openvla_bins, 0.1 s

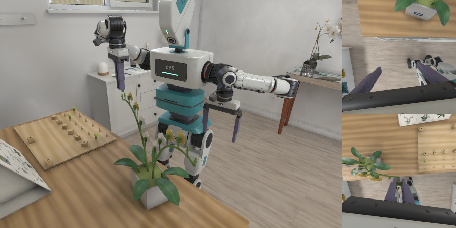R -224 -124 982, -1 91 41, -53 -35 77, 16. L 212 88 975, -2 90 43, -82 -26 50, 128. Base. Camera 713, 2 -90 -43

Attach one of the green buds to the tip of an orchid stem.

127 129 128 128 128 128 0 128 128 128 128 128 128 255 128 128 128
